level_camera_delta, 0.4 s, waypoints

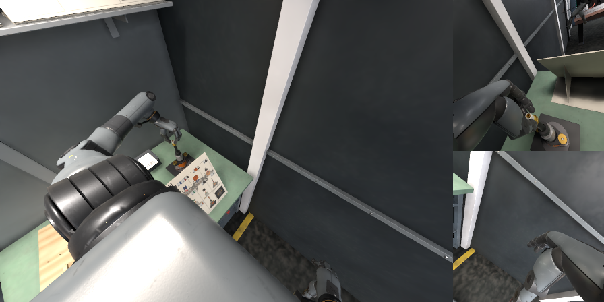R 305 711 -22, -1 100 1, 64 0 76, 96, tips 17 -13 122, 29 106 123, 6 107 125, -18 107 121. L -287 597 543, -1 99 -15, -99 -3 -11, 14, tips 16 -30 124, 25 -59 125, 6 -62 125, -13 -41 61. Base. Head 40 52. Camera 1654, 0 78 62, 100 0 0

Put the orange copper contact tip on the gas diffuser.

R500500500501500499500t500500500i500500500m500500500r500500500 L501498500500500500506t500502500i501494500m500498500r500501505 B500500500
